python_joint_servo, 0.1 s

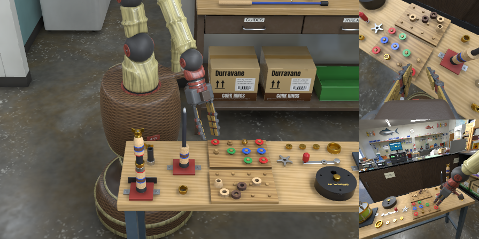R joints -14 -14 41 112 -2 14 2, 527 121 77, 44 10 -89, 23 -97 1, 43. Torso joints 52. Base. Camera 1798 -462 1153, -76 28 -59, 34 94 0
arm.servo_j([-0.242, -0.251, 0.717, 1.960, -0.038, 0.251, 0.041])
arm.gripper.move(0.043)
torso.move(0.052)
base.move(0.000, 0.000, 0.000)

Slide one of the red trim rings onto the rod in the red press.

arm.servo_j([-0.279, -0.235, 0.726, 1.951, -0.015, 0.229, 0.020])
